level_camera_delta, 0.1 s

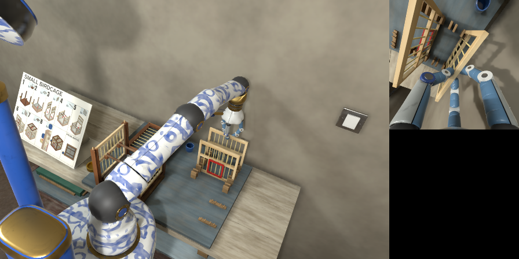R 232 913 1065, 0 100 0, 46 1 89, 14, tips 0 -8 147, 15 10 148, -16 10 147. Base. Camera 1107, 6 64 76, 100 -9 0

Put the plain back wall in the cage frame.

R500492500500500500486t500513493i496489496m504489496
